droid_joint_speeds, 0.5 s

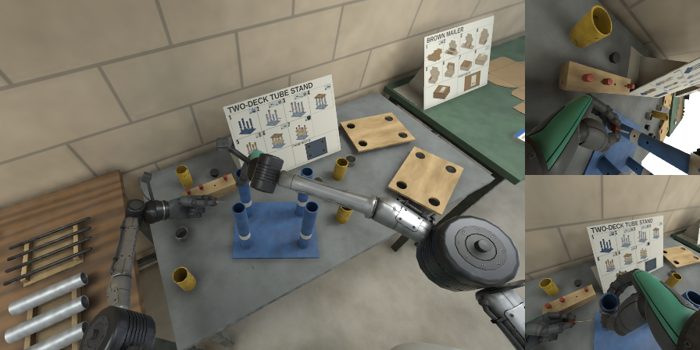R joints 106 -18 -95 52 -117 63 -72, 590 270 224, 9 50 -86, 95 -30 -7, 36, tips 15 19 124, 24 70 125, 6 71 125, -10 43 56, -22 42 51. L joints 49 54 -35 47 127 -74 39, 580 385 88, 7 -100 -2, -64 -6 77, 5, tips 15 -35 124, 24 -55 126, 6 -56 125, -10 -42 56, -22 -42 51. Torso joints 212. Base. Camera 172 164 770, 61 8 -79, 7 -100 -4

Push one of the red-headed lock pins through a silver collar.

[-0.39, -0.02, 0.07, -0.04, -0.42, -0.07, 0.05, 0.77, 0.000, 0.000, 0.000, 0.000, 0.000, 0.000, 0.000, 0.000, 0.000, 0.000, 0.000, 0.000, 0.000, 0.000, 0.000, 0.00, 0.00, 0.00, 0.01, 0.00, 0.00, 0.00, 1.00, 0.000, 0.000, 0.000, 0.000, 0.000, 0.000, 0.000, 0.000, 0.000, 0.000, 0.000, 0.000, 0.000, 0.000, 0.000, -0.001, 0.000, 0.000, 0.000]
